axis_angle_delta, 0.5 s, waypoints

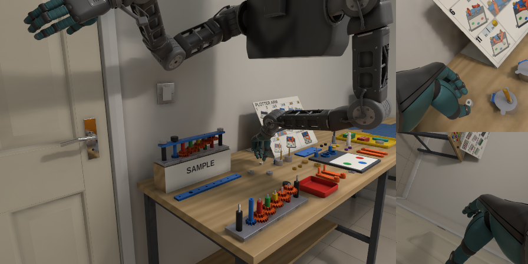R 744 -136 534, 53 -72 -44, 75 64 -15, 96, tips 15 -12 123, 21 106 124, 4 106 125, -13 107 122. L -77 -167 37, 0 0 -100, 34 94 0, 22, tips 15 -28 125, 24 -65 126, 7 -66 125, -10 -40 66. Base. Camera 923 579 451, -62 -75 -23, -77 64 -2

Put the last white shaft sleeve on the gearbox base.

right position: 0.0 0.0 0.0
left position: 0.0 -0.3 -2.3; rotation: -0.98 0.12 -0.13 0.1; gripper: 2.2; thumb: 0.0 0.0 0.0; index: 0.0 0.0 0.0; middle: 0.0 0.0 0.0; ring: 0.0 0.0 0.0
base: 0.0 0.0 0.0
